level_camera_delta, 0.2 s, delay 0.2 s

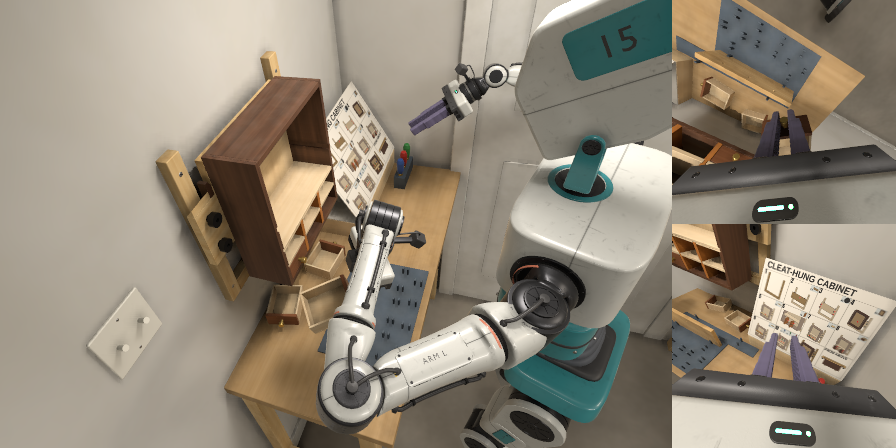R 156 731 1117, -85 53 -3, -3 0 100, 24. L -37 783 564, -23 97 12, 27 18 -95, 15. Base. Camera 1040, -8 70 71, 99 11 0

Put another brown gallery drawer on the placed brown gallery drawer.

R500500500 L505468517492543518485 B500500500
